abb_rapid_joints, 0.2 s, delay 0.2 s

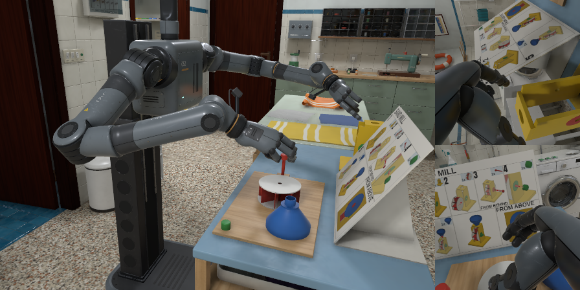R joints -20 54 18 127 -117 48 -124, 487 -248 166, 33 64 -69, 90 -43 3, 58, tips 17 9 124, 27 84 125, 6 84 125, -13 40 66. L joints 54 66 -56 83 -62 25 76, 713 160 208, 81 -2 -58, -2 100 -7, 68, tips 17 11 123, 29 -104 124, 6 -44 75, -13 -40 67. Torso joints 619. Base. Camera 573 -1086 469, -28 90 -33, 95 30 2
T_ROB_R: MoveAbsJ [-19.8,54.1,17.7,127.0,-117.3,47.5,-124.1], vmax, fine, tool0;
T_ROB_R: g_MoveTo 57.9;
T_ROB_R: Set_thumb [17.0,9.3,123.8];
T_ROB_R: Set_index [26.9,83.9,124.6];
T_ROB_R: Set_middle [5.6,83.7,124.6];
T_ROB_R: Set_ring [-13.1,39.9,66.4];
T_ROB_L: MoveAbsJ [54.2,65.6,-55.7,83.4,-62.2,25.1,76.5], vmax, fine, tool0;
T_ROB_L: g_MoveTo 68.1;
T_ROB_L: Set_thumb [17.0,10.9,122.5];
T_ROB_L: Set_index [28.8,-103.9,124.2];
T_ROB_L: Set_middle [5.6,-43.5,74.9];
T_ROB_L: Set_ring [-13.1,-39.8,66.5];
Set_torso [619.3];
Set_base [0.0,0.0,0.0];

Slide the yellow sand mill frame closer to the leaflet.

T_ROB_R: g_MoveTo 58.6;
T_ROB_R: Set_thumb [17.1,8.8,123.7];
T_ROB_R: Set_index [26.9,84.3,124.6];
T_ROB_R: Set_middle [5.6,83.9,124.7];
T_ROB_R: Set_ring [-13.0,40.0,67.2];
T_ROB_L: MoveAbsJ [55.7,65.3,-57.8,82.8,-61.0,24.2,77.9], vmax, fine, tool0;
T_ROB_L: Set_thumb [16.9,11.0,122.8];
T_ROB_L: Set_index [29.0,-103.9,124.5];
T_ROB_L: Set_middle [5.6,-43.3,74.9];
T_ROB_L: Set_ring [-13.0,-39.8,66.4];
